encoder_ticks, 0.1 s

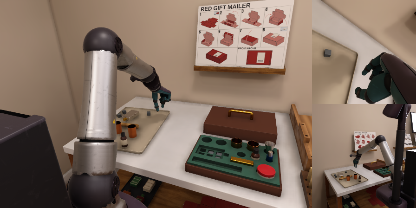R joints -17 32 -8 85 -14 29 29, 664 102 99, 0 0 -100, 99 -12 0, 19, tips 15 23 125, 15 71 126, 7 44 74, -10 40 66, -22 39 60. Torso joints 569. Base. Camera -203 -313 521, 82 42 -39, 42 -90 -7
1856,2411,1960,3009,1885,2380,2379,19,15,23,125,15,71,126,7,44,74,-10,40,66,-22,39,60,569,0,0,2048

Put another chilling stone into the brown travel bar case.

1917,2472,2076,2912,1919,2389,2220,20,15,23,125,15,71,125,7,44,74,-10,40,66,-21,39,60,569,0,0,2048
